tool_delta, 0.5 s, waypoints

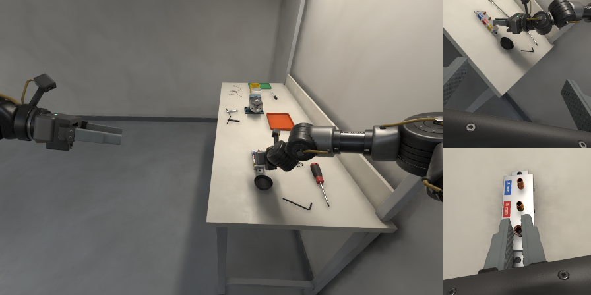R 165 493 572, -10 67 73, 99 0 14, 11. L -243 229 348, 86 40 31, 47 -37 -80, 110. Camera 543, 0 61 79, 100 0 0

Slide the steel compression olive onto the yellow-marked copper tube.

R493500507500498500489 L500499501
